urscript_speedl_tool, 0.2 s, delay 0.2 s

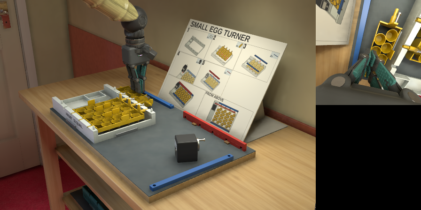R -82 511 1325, 1 100 -1, -83 0 -56, 2. Camera 573, -1 40 92, 100 2 0

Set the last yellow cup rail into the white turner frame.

speedl(in_tool([-0.006, 0.021, -0.133, -0.02, -0.01, -0.17]), a=5)
rq_move(255)
